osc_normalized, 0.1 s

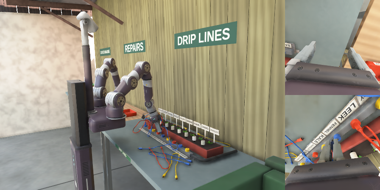R 424 -125 92, 27 -15 -95, 58 81 4, 11. L 323 434 155, 0 0 -100, 0 100 0, 94. Base. Camera -391 -1460 636, 45 88 -17, 89 -46 -4

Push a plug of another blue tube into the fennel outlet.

[0.037, 0.012, -0.029, -0.068, -0.065, 0.035, 0.99, 0.000, 0.000, 0.000, -0.003, 0.000, 0.000, -1.00, 0.000, 0.000, 0.000]
